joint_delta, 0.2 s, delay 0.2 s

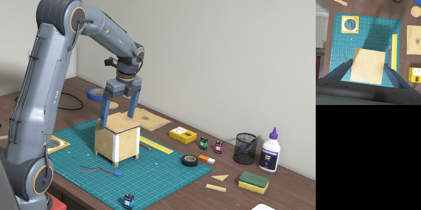R joints -15 17 105 12 55 -78, 607 187 157, 2 19 -98, 100 -7 1, 119. Torso joints 502. Camera -585 -998 937, 71 59 -39, 67 -74 8

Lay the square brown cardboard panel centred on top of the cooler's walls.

R499506506502488497509
